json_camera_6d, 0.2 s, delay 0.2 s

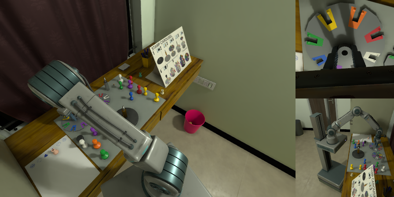R -417 105 801, 1 66 75, 34 -70 62, 29. Base. Camera 697, 0 -66 -75
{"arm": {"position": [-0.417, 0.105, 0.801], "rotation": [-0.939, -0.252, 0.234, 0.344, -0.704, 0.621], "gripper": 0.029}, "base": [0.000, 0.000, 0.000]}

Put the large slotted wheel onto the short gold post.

{"arm": {"position": [-0.381, 0.071, 0.762], "rotation": [-0.979, -0.150, 0.139, 0.204, -0.734, 0.647], "gripper": 0.019}, "base": [0.000, 0.000, 0.000]}
